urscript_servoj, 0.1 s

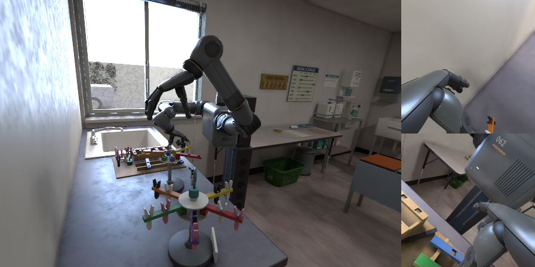R joints 91 19 -69 95 132 -105 -101, 335 91 107, -6 -3 -100, -93 -36 7, 82, tips 17 -13 122, 32 135 105, 6 38 77, -13 38 60. L joints 30 100 18 74 94 -101 -5, 440 606 415, 0 0 -100, -100 0 0, 96, tips 17 13 122, 29 -106 123, 6 -107 125, -18 -107 121. Torso joints 605. Base. Camera 503 1210 535, -25 -93 -28, -97 25 6
servoj([1.5834, 0.3358, -1.2007, 1.6559, 2.2993, -1.8346, -1.7610]) # right
rq_move(36) # right
set_thumb([0.017, -0.013, 0.122]) # right
set_index([0.032, 0.135, 0.105]) # right
set_middle([0.006, 0.038, 0.077]) # right
set_ring([-0.013, 0.038, 0.060]) # right
servoj([0.5193, 1.7498, 0.3132, 1.2934, 1.6402, -1.7638, -0.0940]) # left
rq_move(0) # left
set_thumb([0.017, 0.013, 0.122]) # left
set_index([0.029, -0.106, 0.123]) # left
set_middle([0.006, -0.107, 0.125]) # left
set_ring([-0.018, -0.107, 0.121]) # left
set_torso([0.605])
set_base([0.000, 0.000, 0.0000])

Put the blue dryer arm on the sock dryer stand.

rq_move(0) # right
set_index([0.030, 0.110, 0.122]) # right
set_middle([0.006, 0.099, 0.125]) # right
set_ring([-0.013, 0.039, 0.064]) # right
